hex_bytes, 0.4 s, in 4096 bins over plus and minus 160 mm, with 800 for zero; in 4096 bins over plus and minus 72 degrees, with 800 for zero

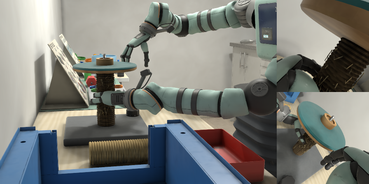R -6 151 1280, 0 100 0, -87 0 -50, 63, tips 13 1 105, 18 77 105, 3 77 105. L -104 236 1138, -30 20 93, 95 0 30, 49, tips 13 -8 105, 17 -70 105, 3 -70 105. Base. Camera 1152, 0 19 98, 100 1 0

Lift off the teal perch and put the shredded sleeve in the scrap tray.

8B99AD4497FA80184435D80080080080080080080080080080080080080080080093E800800800800800800800800800800800800
